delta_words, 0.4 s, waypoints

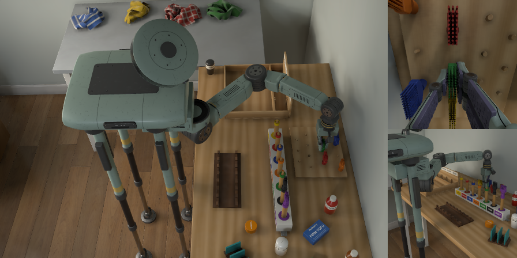R 458 1630 1218, 0 100 0, -100 0 4, 13. Base. Camera 1680, -5 77 63, 100 7 0

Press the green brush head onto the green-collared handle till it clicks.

R left 20 up 130 near 19 close 6 B500500500
